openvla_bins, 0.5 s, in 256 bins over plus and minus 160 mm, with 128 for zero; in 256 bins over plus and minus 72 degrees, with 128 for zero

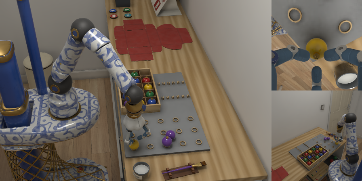R -7 212 1520, 0 78 63, 54 53 -65, 27, tips 0 -21 133, 19 11 133, -19 11 133. Base. Camera 1191, 0 -78 -63

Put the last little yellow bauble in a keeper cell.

128 134 133 128 128 128 18 128 133 128 122 125 128 134 125 128 128 128 128
